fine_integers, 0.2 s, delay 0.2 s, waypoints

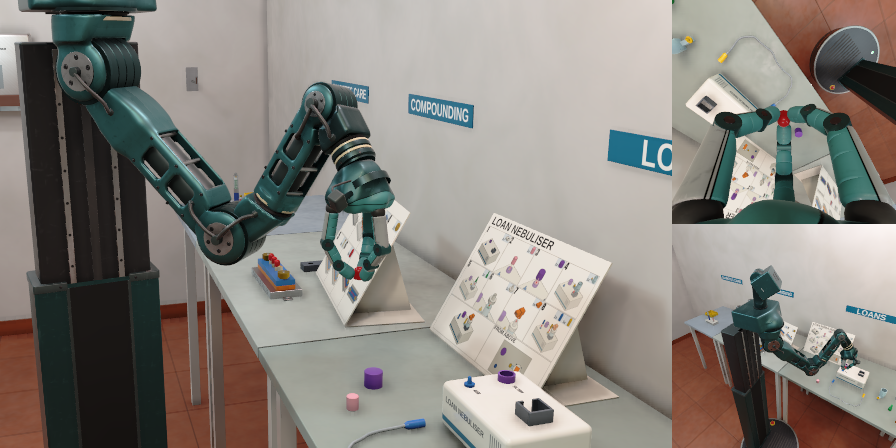R 446 283 321, 0 0 -100, -98 -20 0, 11, tips 0 -14 151, 12 7 151, -12 7 151. Base. Camera 1414 -250 655, -87 44 -23, 45 89 0
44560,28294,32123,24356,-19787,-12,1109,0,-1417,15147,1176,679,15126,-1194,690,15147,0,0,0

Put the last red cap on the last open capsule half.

44574,28397,32049,24376,-19803,-86,0,0,-735,14829,389,87,14737,-401,94,14743,-4224,280,-1368
